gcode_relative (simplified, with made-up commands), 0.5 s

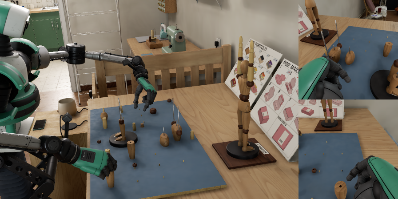R 354 -319 94, 19 54 -82, 94 -34 0, 27, tips 15 18 124, 15 76 125, 6 43 74, -10 40 66, -21 39 59. L 533 100 117, -41 -34 -84, -63 77 -1, 23, tips 15 -21 124, 16 -73 126, 6 -44 74, -10 -40 66, -21 -39 59. Base. Camera 385 -1270 679, 13 92 -36, 98 -16 -7

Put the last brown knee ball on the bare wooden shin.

T1 G91 G1 X0.0 Y0.0 Z0.0 A0.0 B0.0 C0.0 S27.0
T2 G91 G1 X43.9 Y74.2 Z-15.7 A-0.2 B0.3 C19.1 S23.0
